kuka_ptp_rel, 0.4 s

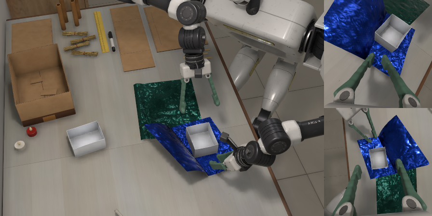R joints 164 18 -91 112 -70 13 -37, 575 -2 179, 27 31 -91, 74 -67 -1, 111. L joints 138 36 -93 84 -65 34 -135, 667 131 45, -13 -61 -78, -98 21 0, 23. Torso joints 180. Camera 1562 522 1422, -55 -38 -75, -55 84 -3

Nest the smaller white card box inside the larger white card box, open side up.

R: PTP_REL {A1 -0.77, A2 -0.14, A3 -0.34, A4 -0.03, A5 0.34, A6 -0.85, A7 -0.14}
R: GRIP(108.0)
L: PTP_REL {A1 0.87, A2 11.70, A3 7.30, A4 11.49, A5 0.18, A6 -2.21, A7 12.09}
L: GRIP(77.5)
